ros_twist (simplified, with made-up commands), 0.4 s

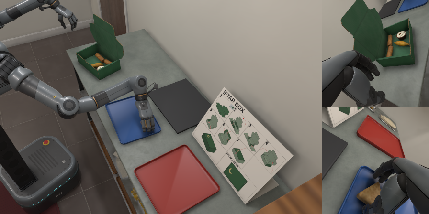R 469 -667 26, -1 -2 -100, -51 -86 2, 64, tips 17 7 123, 27 88 125, 6 87 124, -16 88 121. L 597 187 179, 0 -1 -100, -53 85 -1, 36, tips 17 -21 123, 26 -73 125, 6 -73 124, -15 -73 121. Base. Camera -158 -1345 1128, 50 47 -73, 69 -73 0

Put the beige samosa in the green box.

right_twist: {linear: {x: 0.000, y: 0.000, z: 0.000}, angular: {x: 0.00, y: 0.00, z: 0.00}}
right_gripper: {position: 0.049}
right_thumb: {thumb_x: 0.000, thumb_y: 0.011, thumb_z: 0.000}
right_index: {index_x: -0.001, index_y: -0.015, index_z: 0.000}
right_middle: {middle_x: 0.000, middle_y: -0.016, middle_z: 0.000}
right_ring: {ring_x: 0.001, ring_y: -0.016, ring_z: 0.000}
left_twist: {linear: {x: 0.000, y: 0.000, z: 0.000}, angular: {x: 0.00, y: 0.00, z: 0.00}}
left_gripper: {position: 0.035}
left_thumb: {thumb_x: 0.000, thumb_y: 0.000, thumb_z: 0.000}
left_index: {index_x: 0.000, index_y: 0.000, index_z: 0.000}
left_middle: {middle_x: 0.000, middle_y: 0.000, middle_z: 0.000}
left_ring: {ring_x: 0.000, ring_y: 0.000, ring_z: 0.000}
cmd_vel: {linear: {x: 0.000, y: 0.000}, angular: {z: 0.000}}
